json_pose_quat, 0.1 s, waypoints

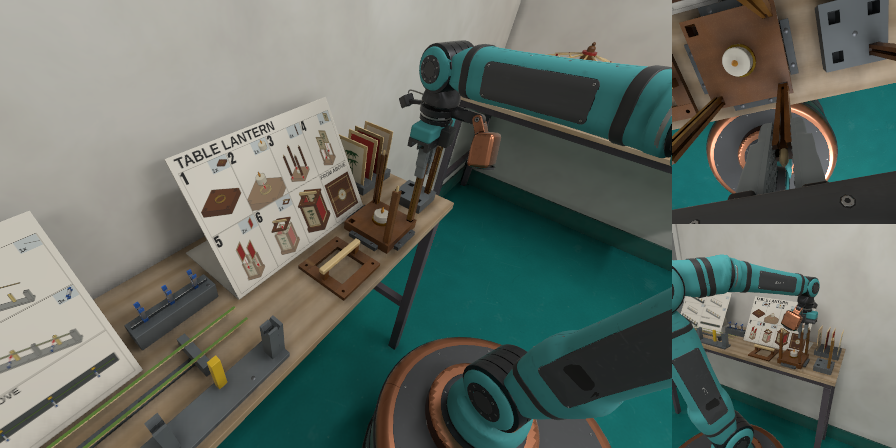R 441 -88 955, -1 0 -100, 15 -99 0, 14. Base. Camera 82 524 1372, 54 -53 -66, -66 -75 6
{"arm": {"position": [0.441, -0.088, 0.955], "rotation": [0.000, -0.997, -0.075, 0.004], "gripper": 0.014}, "base": [0.000, 0.000, 0.000]}

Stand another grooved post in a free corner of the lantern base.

{"arm": {"position": [0.441, -0.088, 0.938], "rotation": [0.000, -0.997, -0.075, 0.003], "gripper": 0.000}}
